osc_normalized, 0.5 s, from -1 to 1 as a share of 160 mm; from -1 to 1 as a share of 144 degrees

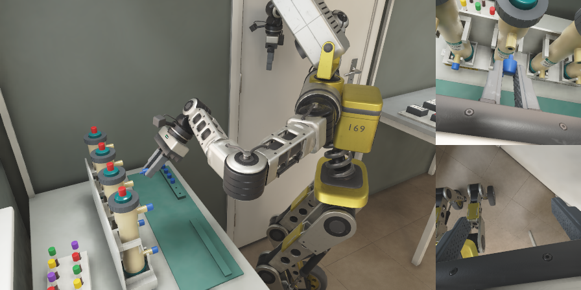R 275 -318 1156, 3 -7 -100, 13 -99 7, 110. L 462 388 1009, 49 50 -71, 71 -70 0, 16. Base. Camera 39 1038 1503, 28 -83 -48, -94 -33 1

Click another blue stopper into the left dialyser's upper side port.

[0.000, 0.000, 0.000, 0.000, 0.000, 0.000, -1.00, 0.107, 0.103, -0.138, 0.000, 0.000, 0.000, 1.00, 0.000, 0.000, 0.000]
